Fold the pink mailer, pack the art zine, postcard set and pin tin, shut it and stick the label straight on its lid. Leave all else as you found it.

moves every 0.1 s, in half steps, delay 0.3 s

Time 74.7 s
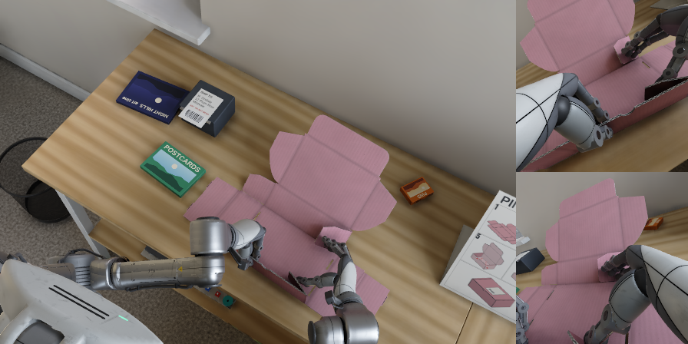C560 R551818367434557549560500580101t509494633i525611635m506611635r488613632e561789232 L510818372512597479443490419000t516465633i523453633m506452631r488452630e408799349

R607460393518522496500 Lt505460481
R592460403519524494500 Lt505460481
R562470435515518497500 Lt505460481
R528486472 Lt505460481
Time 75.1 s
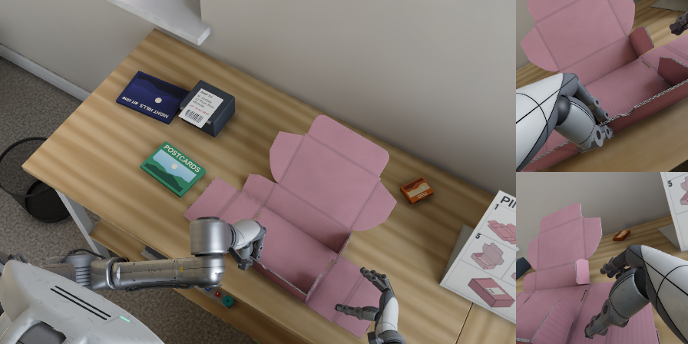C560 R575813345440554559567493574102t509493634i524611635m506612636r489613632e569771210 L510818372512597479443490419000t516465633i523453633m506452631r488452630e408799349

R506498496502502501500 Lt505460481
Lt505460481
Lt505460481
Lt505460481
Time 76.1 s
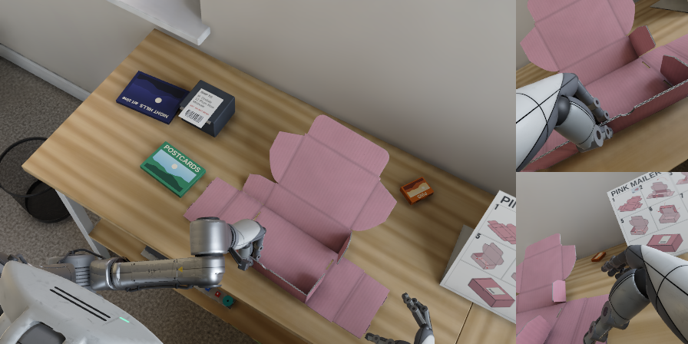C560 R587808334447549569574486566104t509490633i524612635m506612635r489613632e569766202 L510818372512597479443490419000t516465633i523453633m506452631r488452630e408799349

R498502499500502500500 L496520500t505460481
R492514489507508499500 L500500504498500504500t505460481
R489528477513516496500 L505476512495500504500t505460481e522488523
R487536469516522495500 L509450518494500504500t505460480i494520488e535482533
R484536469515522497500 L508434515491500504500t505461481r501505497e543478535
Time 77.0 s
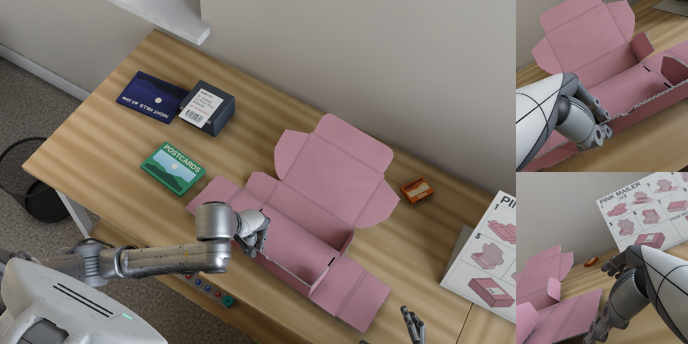C560 R585816329461542582582477552104t509490633i524612635m506612635r489613632e548779198 L512808375508596474443483419000t516464633i524452634m506451632r489451630e416795356

R506510571 Lt505461481r500504498
R503500555496498503500 L496502498t505461481
R501482538489494508500 L493510492507500495500t505461481
R498464526482492513500 L488522485516500490500t505461481
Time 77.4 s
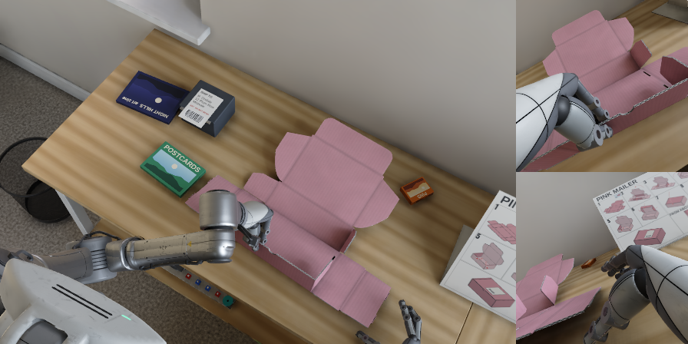C560 R587821342462541583583476550104t509490633i524612635m506612635r489613632e548788210 L513804376507596473443481420000t516464633i524452634m506451632r489451630e418794357

R495456522479490519500 L480542474527500482500t505462481
R493454528477490522500 L476556468535500475500t505462481
R484456537479494523500 L479554471532500478500t505462481
R474460547482498522500 L484546478519500485500t505462481i493522487
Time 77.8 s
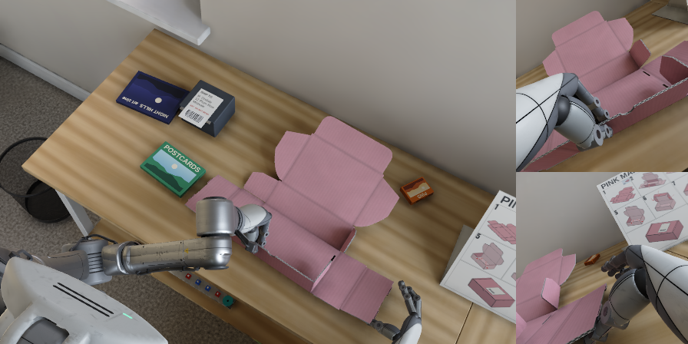C560 R586816348453545576582490556104t509490633i524612635m506612635r489613632e551789217 L511809374514598484443495418000t516464633i524451634m507451632r489451630e410798352

R470474559482498527500 L495532493501502498500t505462481
R472486564480498530500 L502520505486502511500t505461481r500502499
R476494569478498534500 L505516512478500516500t505461481e533492533
R482498565477496536500 L505516512476500517500t505461480e535490533
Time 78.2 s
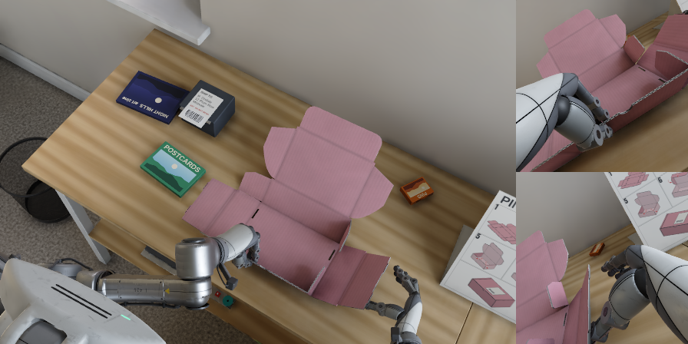C560 R582809356444546569580511559104t509490633i524612635m506612635r489613632e555791228 L508818370525597499443513419000t516464633i524451634m507451632r489452630e399801343

R489498544485496524500 L504518509478500516500t505460480i493520488m499505497
R495498518494498508500 L504518506482500513500t505460480
R496498503497500501500 Lt505460480
R497498501 L498516499495502504500t505460480
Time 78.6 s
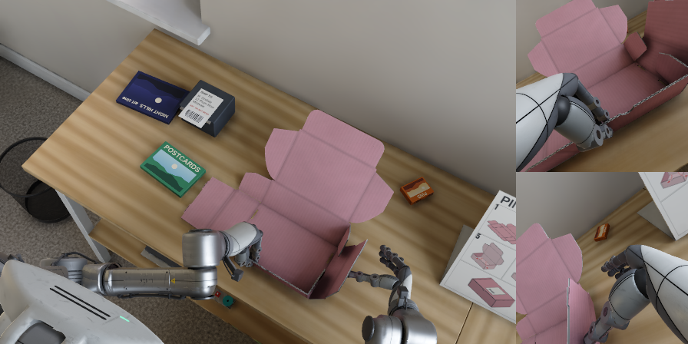C560 R577807370431540560572539557104t509490633i524612635m506612635r489613632e562790243 L510818372515598485443496418000t516465633i524452634m506451631r489453629e406799349

Lt505461480
L496518498499500502500t505461480
Lt505461480
Lt505461480
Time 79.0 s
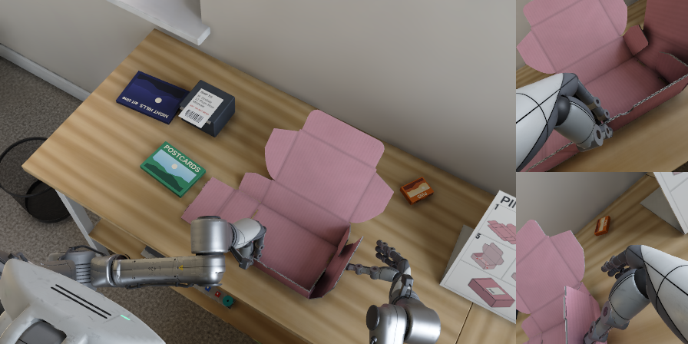C560 R577807371430540559571542557104t509490633i524612635m506612635r489613632e562790243 L510818372511597479443489419000t516465633i524452634m506451631r489452629e408798351

R497500505498500504500 Lt505461480
R493508535495496518500 Lt505461480
R490516564493490535500 Lt505461480
R484520575492484546500 Lt505461480
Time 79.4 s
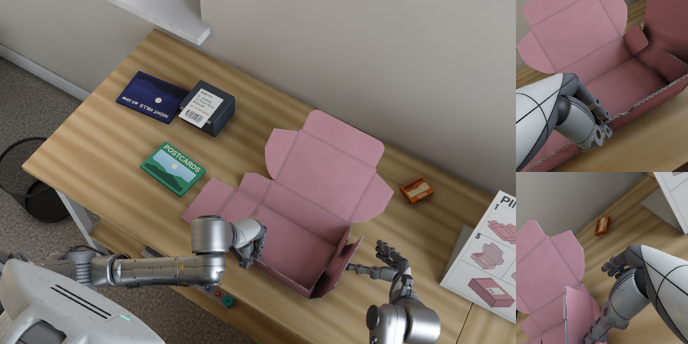C560 R577807371430539559571542557104t509490633i524612635m506612635r489613632e563790244 L510818372511597479443489418000t516465633i524452634m506451631r489452629e408798351

R480520570495480549500 Lt505461480
R474518554503474547500 Lt505461480
R472514537510472541500 Lt505461480
R473506518512478524500 Lt505461480
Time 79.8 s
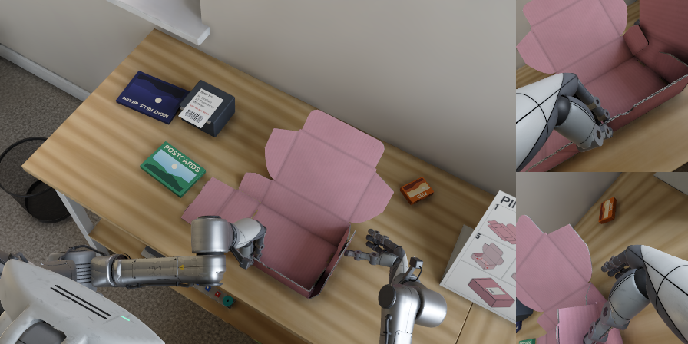C560 R574810383416520550551561561104t509489633i524612635m506612635r489613632e568786263 L510818372511597479443489418000t516465633i524452634m506451631r489452629e408798351

R474500498510488507500 Lt505461480
R476496477506494496500 Lt505460480
R474494464506496492500t500501500 Lt505461480
R474494464505498489500 Lt505461480
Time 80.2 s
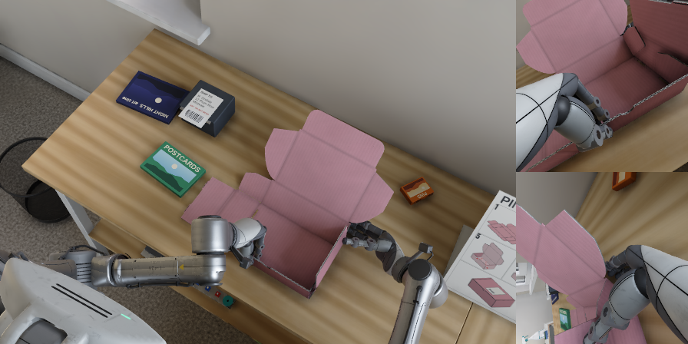C560 R568812389406494534522566572104t509489633i524612635m506612635r489613632e567784275 L510818372511597479443489418000t516465633i524452634m506451631r489452629e408798351

R473496468504502488500 Lt505461480
R475498478501508485500i500499500 Lt505461480
R474500485501512480500r499499500 Lt505460480
R471502490506520476500t500501500 Lt505460480
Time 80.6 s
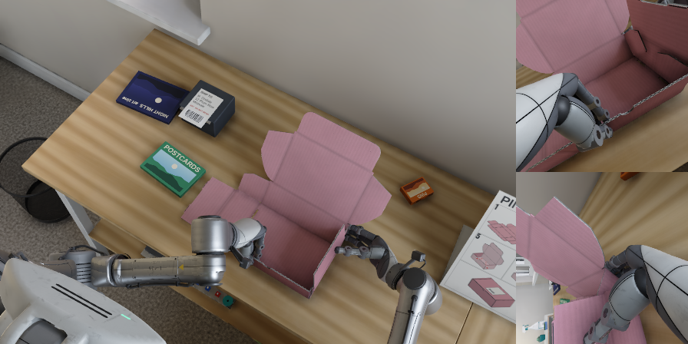C560 R563811382405498532525561575104t509490633i525613635m506613635r489614632e565788265 L510818372511597479443489418000t516465633i524452634m506451631r489452629e408798351

R469504495508524475500i500501500r498496501 Lt505460481
R471504496510522476500t500502500 Lt505460481
R474506498512516477500t500502500r499496501 Lt505460480
R479510498512508477500t500502500i500498501r499496501 Lt505460480
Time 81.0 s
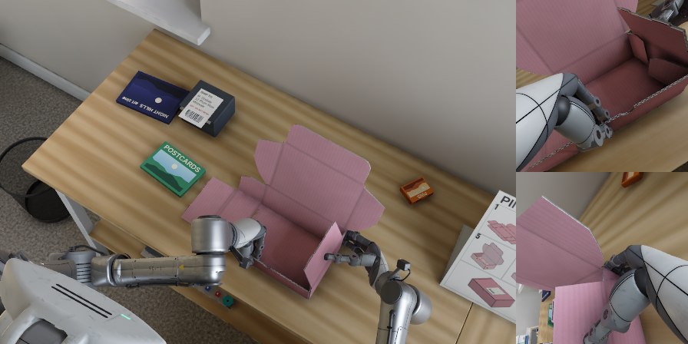C560 R559812380411512543542554573104t509490633i525612635m507613635r489616631e560792254 L510818372511597479443489419000t516465633i524452634m506451631r489452629e408798351

R481512497511504474500t500502501r500496501 Lt505460480
R486510497507506472500 Lt505460480
R488508492499510470500t500501500 Lt505460481
R491504486488524462500i501497501 Lt505460481
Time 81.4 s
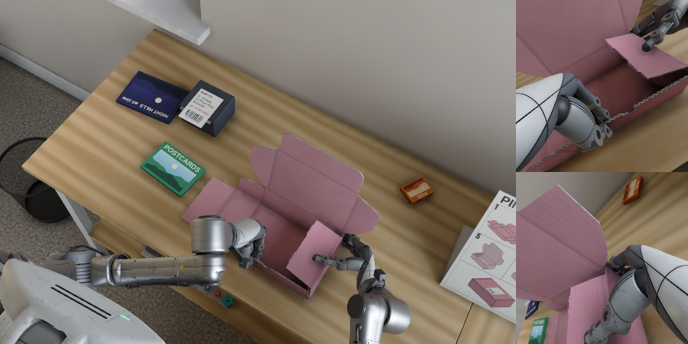C560 R555813379419525553558537572104t509493633i524614634m506613635r488613631e553796250 L510818372511597479443489419000t516465633i524452633m506451631r489452629e408798351

R496500482481536454500 Lt505460481
R498494481471540451500i501497501r500499500 Lt505460481
R497494483462540451500r500502500e421524540 Lt505460480
R497494487458538454500e461510550 Lt505460480
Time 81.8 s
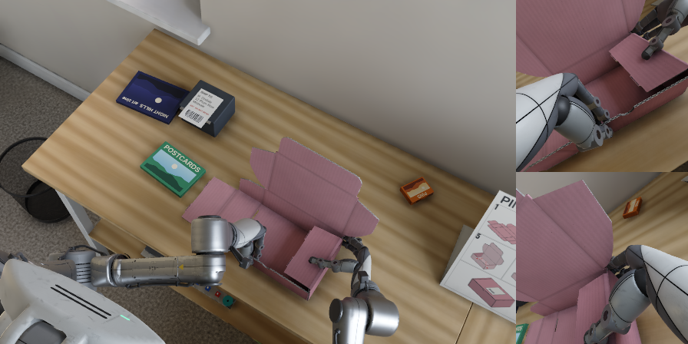C560 R556813377433545559573527563104t509493633i525613635m506613635r488611632e541801248 L510818372511597479443488419000t516465633i524452633m506452631r488452630e408798351

R498494490459532461500i500503499e497500555 Lt505460480
R500498496474520476500e509496536 Lt505460481
Ri499503499 Lt505460481
R500506500497500496500 Lt505460481
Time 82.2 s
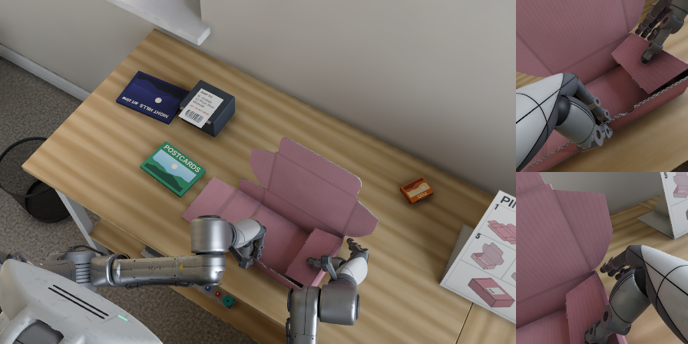C560 R557812373473580553595512530101t509494633i525609636m506613635r488613632e532803259 L510818372511597479443489419000t516465633i524452633m506451631r488452630e408798351

Lt505460480
Lt505460480
Lt505460481
Lt505460481
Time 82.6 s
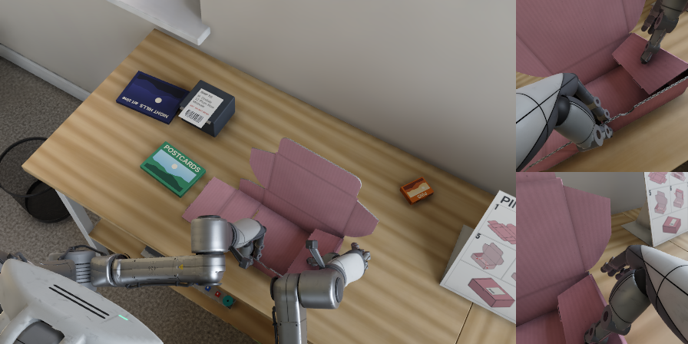C560 R558811373477583550596510527102t509494633i524611635m506613635r488613632e533803260 L510818372511597479443488419000t516465633i524452633m506452631r488452630e408798351

Lt505460481
Lt505460480
Lt505460480
Lt505460481
Lt505460481
Lt505460481
R500504500t500504502i500501500m500499500r500499500 Lt505460480
R495500497499502488500t501508502i500497500m500496500r500496500 Lt505460480
R488496494496504478500t502511501i500493500m500492500r500492499 Lt505460481
R482494491493504470500t502510500i500491500m500490500r500490499 Lt505460481
R481494493494502468500t502509500i501491500m500489500r500490500 Lt505460480
R479494498499494468500t502509500i500491500m500490500r500490500 Lt505460480
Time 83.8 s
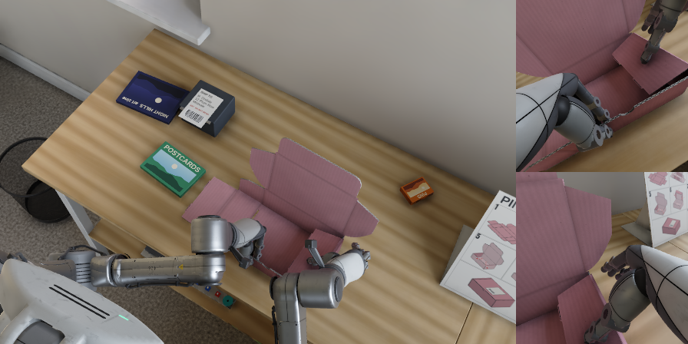C560 R557811372482585550596505526097t510496634i524608636m506610635r488610632e532803261 L510818372511597479443488419000t516465633i524452633m506451631r488452630e408798351

R479494502502482470500t502510500i500490500m500490500r500490500e521496477 Lt505460481
R478496504507460468500t502511500i500489500m500489500r500489500e554488451 Lt505460481
R474498507512438468500t502511500i500489500m500489500r500489500e584476428 Lt505460480
R475500505513428471500t502510500i500489500m500489500r500489500e604460429 Lt505460480
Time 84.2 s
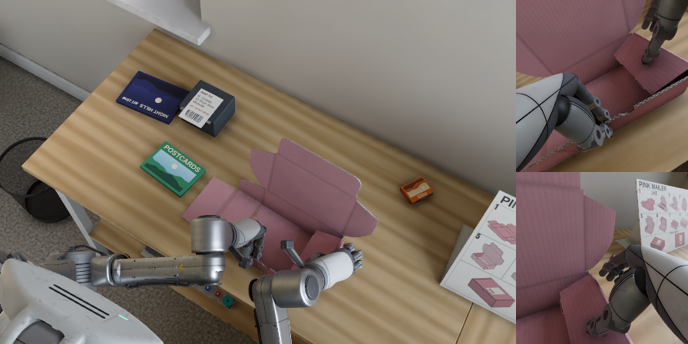C560 R553809371500588547595485528072t512508634i525596636m506596635r488596631e532803258 L510818372511597479443488419000t516465633i524452633m506451631r488452630e408798351

R479500502507428477500t501509500i500490500m500489500r500490500 Lt505460480
R481502502497430480500t500501500i500498500m500499500r500494500 Lt505460481
R483504503489434481500t501514497i499491498m500496498r500495500 Lt505460481
R486506502480440483500t502528491i499482495m500491497e631402525 Lt505460480
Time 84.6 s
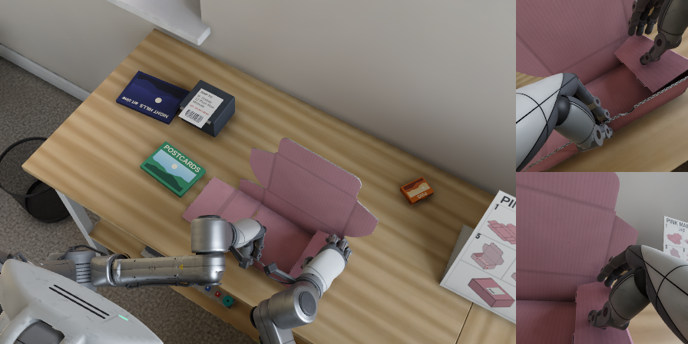C560 R548808373498585553568462563045t514521634i525582636m506582635r488582631e552796246 L510818372511597479443488419000t516465633i524452633m506451631r488452630e408798351

R488506501472444484500t504539484i498475492m500486496e631386551 Lt505460480
R495504506456448480500t502526489i499483495m500488498 Lt505460481
R499506511440454476500t495474509i501514505m500505503 Lt505460481
R503510513429462472500t495472510 Lt505460480
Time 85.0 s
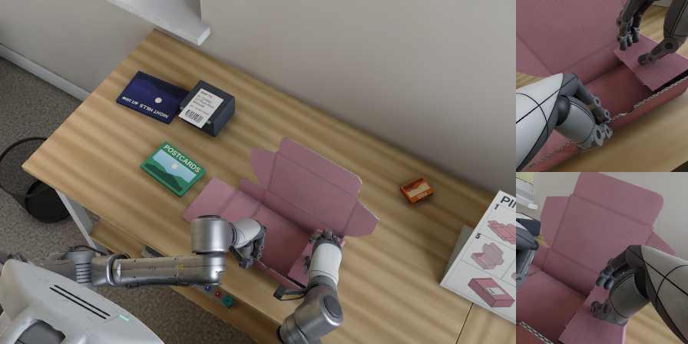C560 R543809372488591540526464590009t518544628i524566632m506573633r488576631e579777250 L510818372511597479443488419000t516465633i524452633m506452631r488452630e408798351

R506512510423468470500i501512503r500501501 Lt505460480
R504506505444480478500t497484503 Lt505460481
R504498502476492490500t498488502 Lt505460481
R504498497t499495500 Lt505460480
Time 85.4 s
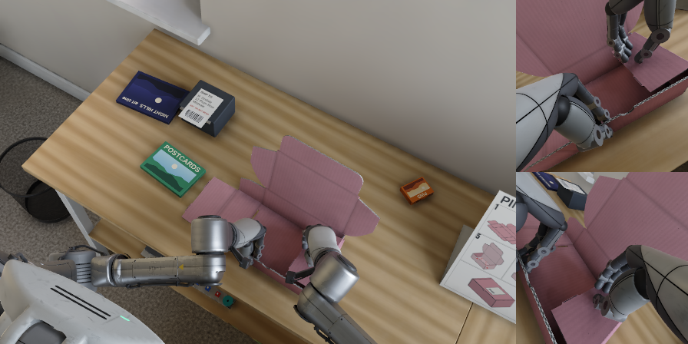C560 R543812373503599487490513599025t516533633i525575636m506575635r489576631e594749281 L510818372511597479443488419000t516465633i524452633m506452631r488452630e408799351

Rt500501500 Lt505460480
Lt505460481
R502500501497498501500t500501500i500502500m500502500r500500499 Lt505460481
R508496497488486501500t499496500i500505500m500506500r500504499 Lt505460480
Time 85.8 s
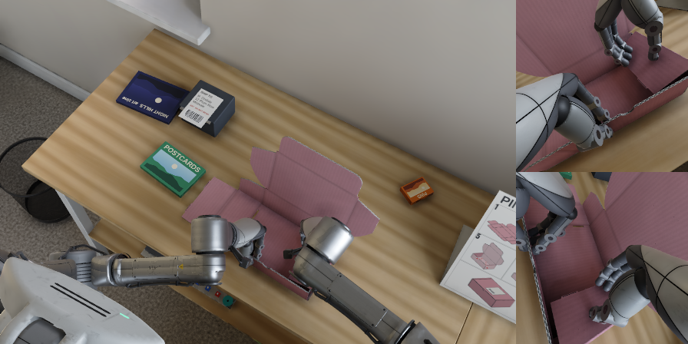C560 R544811372508597477487523596037t514523635i525576636m506575635r489578632e593745287 L510818372511597479443488419000t516465633i524452633m506452631r488452630e408799351

R515492492477474502500t499493500i500508500m500509500r500509500 Lt505460480
R521490490472464502500t499492500i500508500m500508500r499511500 Lt505460481
R523490489476454503500m500506500r499509500 Lt505460481
R525494490487442507500m500504500r499506500 Lt505460480
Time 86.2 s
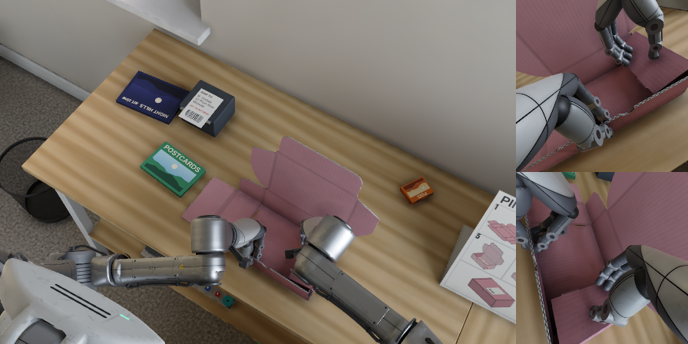C560 R545811371510596472480529594041t514522635i525579636m506579635r489580631e594740290 L510818372511597479443488419000t516465633i524452633m506452631r488452630e408799351

R526500493503432511500 Lt505460480
R525504495517430515500r500499501 Lt505460480
R523508494527436523500m500498500r500497501 Lt505460481
R520514492535458533500r500496500 Lt505460481
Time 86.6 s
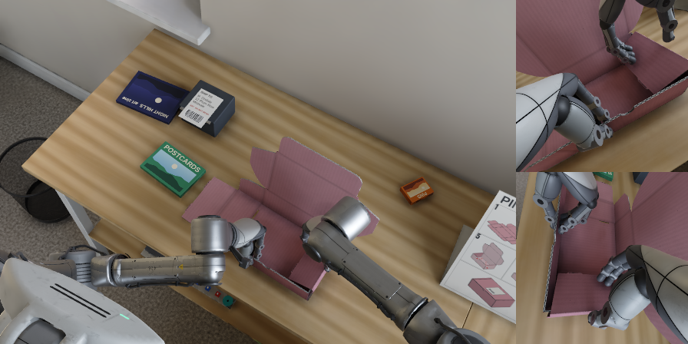C560 R550809369519592466446539575055t513516635i525586636m507589635r488590631e596733292 L510818372511597479443488419000t516465633i524452633m506452631r488452630e408799351

R515520492536484543500m500497500 Lt505460480
R509524496528498537500 Lt505460480
R503528499516500522500 Lt505460481
R491528504506500510500 Lt505460481
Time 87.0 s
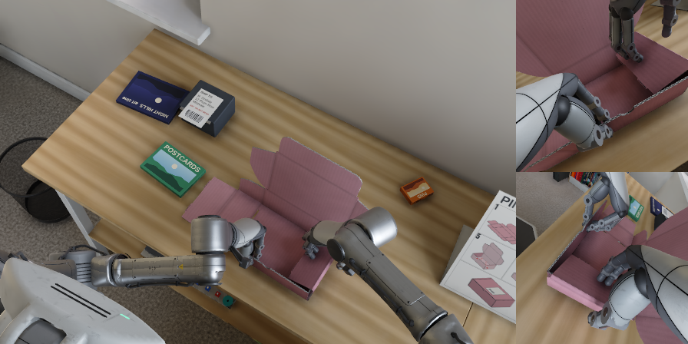C560 R554812369504600497415505553055t513516635i525586636m507587635r488586631e599736279 L510818372511597479443488419000t516465633i524452633m506452631r488452630e408799351

R485526508m500499501 Lt505460480
R488516505 Lt505460480
R495506502499500497500 Lt505460480
Rm500498500 Lt505460481
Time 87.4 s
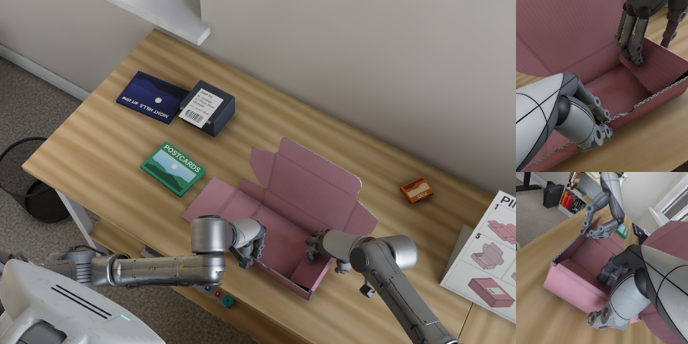C560 R552817369493600504415492553054t513516635i525586636m507586635r488586631e598741276 L510818372511597479443488419000t516465633i524452633m506452631r488452630e408799351

Lt505460481
R499502502t500502500i500498500r500498500 Lt505460480
R496508503496500494500t501505500i500495500m500499500r500495500 Lt505460480
R495514506491500486500i500495500 Lt505460481
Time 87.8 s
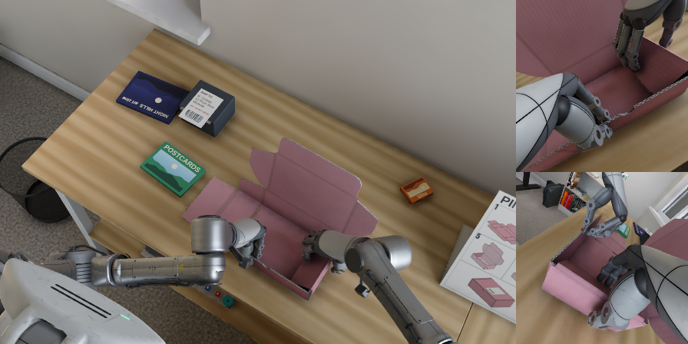C560 R551818370494600504415493553054t513516635i525586636m507586636r488586631e598742277 L510818372511597479443488419000t516465633i524452633m506452631r488452630e408799351

R494516508489500483500t501505500i500501500r500495500 Lt505460481
R495518506489500481500t501505500i500502500r500495500e492492534 Lt505460481
R499518502489500481500t500501500i500499500m500499500 Lt505460480
R500516500489500481500t500507498i499492499m500497499r501500500 Lt505460480
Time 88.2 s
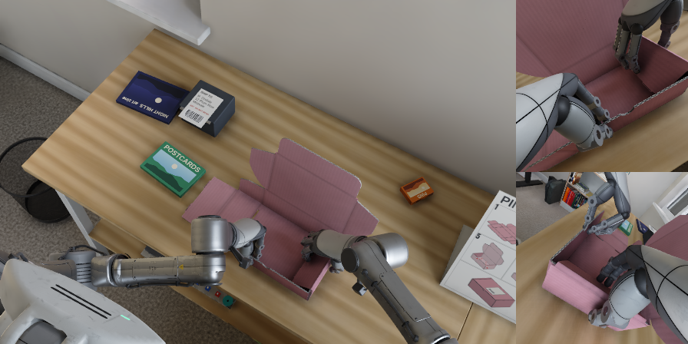C560 R551820370500600500415500553047t514520635i525582636m507585636r488582631e597742281 L510818372511597479443488419000t516465633i524452633m506452631r488452630e408799351

R501514498490500484500t500507498m500496499 Lt505460481
R504508497491500486500t500507498r500499500 Lt505460481
R506506496492500489500t500506499i500494499 Lt505460481
R508506497493500492500t500507499i500493499 Lt505460480
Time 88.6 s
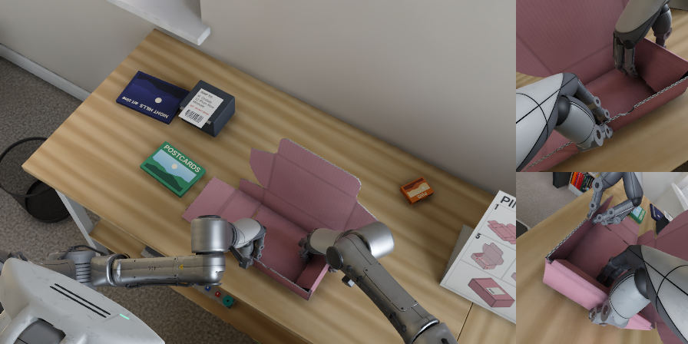C560 R551823371513599492416515552044t514523634i525582635m507583635r489580631e595740287 L510818372511597479443488419000t516465633i524452633m506452631r488452630e408798351

R509506496495502493500t500507499i500492499m500497500r500498500 Lt505460480
R511506497496502494500t499508499i499491499 Lt505460480
Rt499508499i499490499m500496499 Lt505460481
Rt499509499i499489499m500495499r500497500 Lt505460481
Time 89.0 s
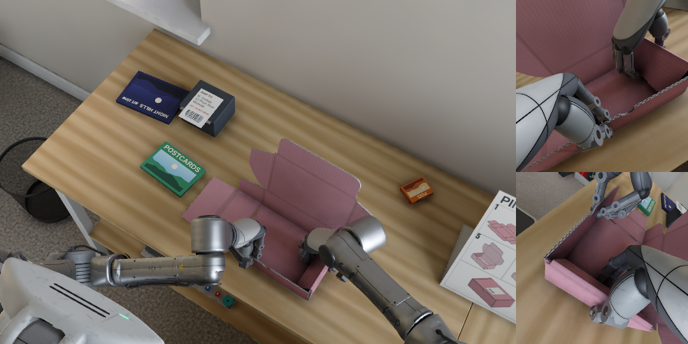C560 R552824371519597488417523551041t514525633i525582635m507583635r489580631e594740290 L510818372511597479443488419000t516465633i524452633m506451631r488452630e408798351

Rt499509498i499488498 Lt505460480
Rt499510498i499487498 Lt505460480
Rt499511497m499494499r499496500 Lt505460480
Rt499512497i499486498 Lt505460481
Rt499513497m500493499 Lt505460481
Rt499514496i498485497 Lt505460481
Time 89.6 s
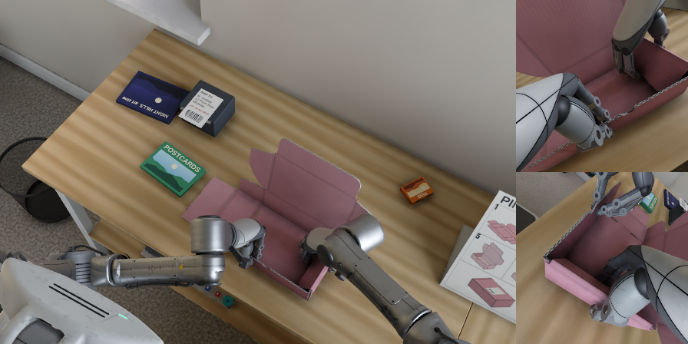C560 R552824370521597487418524551039t515527633i526582636m507582635r489580631e594740290 L510818372511597479443489419000t516465633i524452633m506451631r488452630e408798351

R509504496t499515496m500493498r500495499 Lt505460480
Rt499516496i498484497 Lt505460480
Rt499517496i499483497m499492498 Lt505460480
Rt499518495 Lt505460481
Rt499519495i499482496 Lt505460481
Rt499520494m500492498 Lt505460480
Rt499521494i498481496m500491498 Lt505460480
R511502497502500505500t499522494 Lt505460481
R513502493507500513500t499523493i498480495r499495500 Lt505460481
R516500490514502521500t499523492i498479495m500490497 Lt505460480
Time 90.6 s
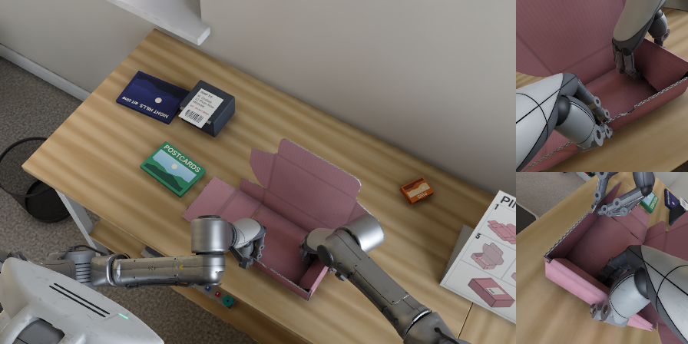C560 R552824370521597487418525551037t515528633i525581635m507582635r489579630e594740290 L510818372511597479443489419000t516465633i524452633m506451631r488452630e408798351

R519498489518502527500t499524492i498478495r500494499 Lt505460480
R519496489519500532500t499523492i498477494r500493499 Lt505460480
R518496491521500533500t499524492i498475493m499488497r500493498 Lt505460480
R517496493519502528500t499524492i498474493m499487497r500493499 L496516498t505460480
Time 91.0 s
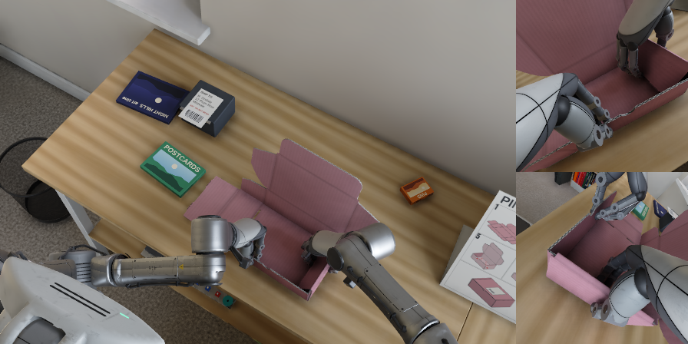C560 R554824369507600496415508553033t516532632i525581635m507581635r488579631e596741282 L510818372511597479443489419000t516465633i524452633m506451631r488451630e408798351

R514498494513502522500t498524491r500493498 Lt505460480
R511498497507502513500t498525491i498474493m500487497r500493498 Lt505460480
Rt498526490i498473492m500487496r500492498 Lt505460480
R507498499502500501500t498527489i497472491m500486496 Lt505460480
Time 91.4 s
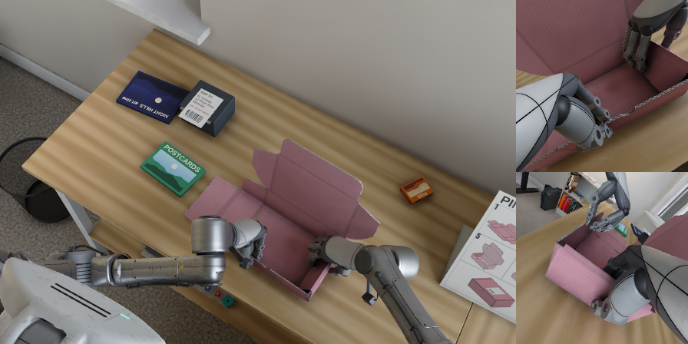C560 R555823369485599509416483552026t516536632i525578635m506578635r488577631e597746274 L510818372511597479443489419000t516465633i524452633m506451631r488451630e408798351

Rt498528489 Lt505460480
Rt498529488i497471490m499486495r500492498 Lt505460480
Rt498529488m499485495 Lt505460480
Rt498530487i497470490 Lt505460480
